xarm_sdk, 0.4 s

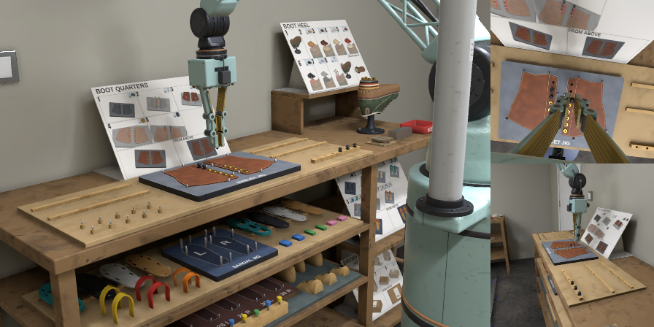R 826 -41 107, -1 -1 -100, -1 -100 1, 11. Camera -433 1061 477, 69 -67 -26, -70 -71 -2
arm.set_servo_cartesian([826.1, -41.1, 106.8, 179.2, 0.6, -0.4])
arm.set_gripper_position(52)

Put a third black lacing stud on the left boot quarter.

arm.set_servo_cartesian([856.8, 20.7, 80.3, 179.9, 0.0, -0.3])
arm.set_gripper_position(34)
